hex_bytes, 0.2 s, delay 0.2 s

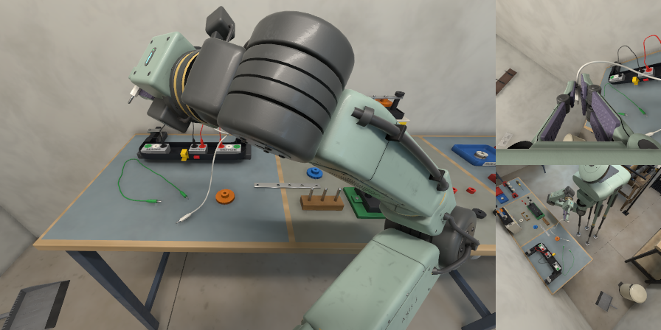R -147 83 305, -69 15 71, 56 72 40, 9. Base. Head 0 38. Camera 442, 0 61 79, 100 0 0

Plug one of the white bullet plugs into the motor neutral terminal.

9E86868A38608C14E7FF2800800800800800
